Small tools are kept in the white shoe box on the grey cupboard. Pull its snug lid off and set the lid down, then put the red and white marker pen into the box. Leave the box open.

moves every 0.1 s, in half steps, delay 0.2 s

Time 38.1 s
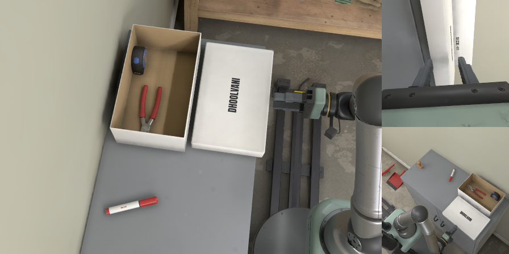C570 R559773370402513514487401502047e592685327

R428426504514500502500
R412442508515504503497
R403448505511510503500
R400452503505516502500
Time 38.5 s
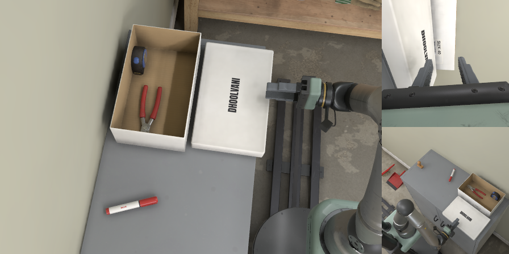C570 R545757371402511516488401493044e595677309

R402454495501524502500
R402460486492528502500
R409468473482528500500
R416476465475528500497
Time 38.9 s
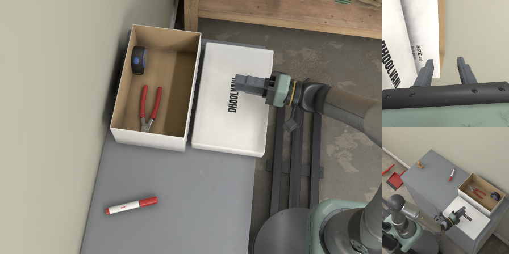C570 R523746371405509531488401495044e598673296

R424484458470526498500
R431490455467520497500
R437494454466516495500
R442496454466516495500
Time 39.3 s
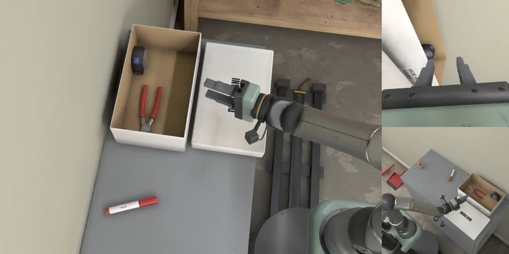C570 R506742362413518545489402518041e604671286

R448500453463514494500
R453504453463510494500
R455504453463508494500
R458506454465508493500
